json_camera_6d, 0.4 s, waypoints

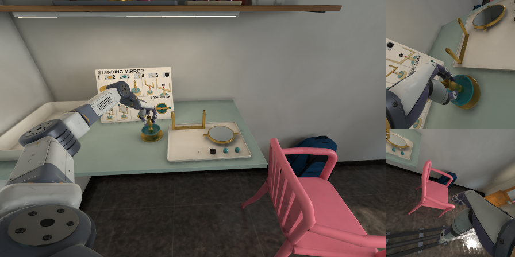R 434 182 198, 0 81 59, 44 -53 72, 96, tips 15 -12 123, 21 106 124, 4 106 125, -13 107 122, -28 104 102. L -219 -32 863, 0 81 59, -70 42 -58, 23, tips 15 -28 124, 23 -66 125, 6 -65 125, -10 -43 56, -22 -42 51. Base. Head 36 36. Camera 568, 0 -81 -59
{"right": {"position": [0.434, 0.182, 0.198], "rotation": [-0.897, -0.261, 0.356, 0.442, -0.532, 0.722], "gripper": 0.096, "thumb": [0.015, -0.012, 0.123], "index": [0.021, 0.106, 0.124], "middle": [0.004, 0.106, 0.125], "ring": [-0.013, 0.107, 0.122], "little": [-0.028, 0.104, 0.102]}, "left": {"position": [-0.219, -0.032, 0.863], "rotation": [0.717, 0.413, -0.561, -0.697, 0.421, -0.581], "gripper": 0.023, "thumb": [0.015, -0.028, 0.124], "index": [0.023, -0.066, 0.125], "middle": [0.006, -0.065, 0.125], "ring": [-0.010, -0.043, 0.056], "little": [-0.022, -0.042, 0.051]}, "base": [0.000, 0.000, 0.000], "head": [0.629, 0.632]}

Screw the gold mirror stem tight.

{"right": {"position": [0.434, 0.182, 0.198], "rotation": [-0.897, -0.261, 0.357, 0.442, -0.532, 0.722], "gripper": 0.096, "thumb": [0.015, -0.012, 0.123], "index": [0.021, 0.106, 0.124], "middle": [0.004, 0.106, 0.125], "ring": [-0.013, 0.107, 0.122], "little": [-0.028, 0.104, 0.102]}, "left": {"position": [-0.219, -0.031, 0.863], "rotation": [0.988, 0.094, -0.119, -0.152, 0.585, -0.797], "gripper": 0.025, "thumb": [0.015, -0.028, 0.124], "index": [0.023, -0.066, 0.125], "middle": [0.006, -0.067, 0.125], "ring": [-0.010, -0.041, 0.059], "little": [-0.022, -0.041, 0.052]}, "base": [0.000, 0.000, 0.000], "head": [0.627, 0.632]}
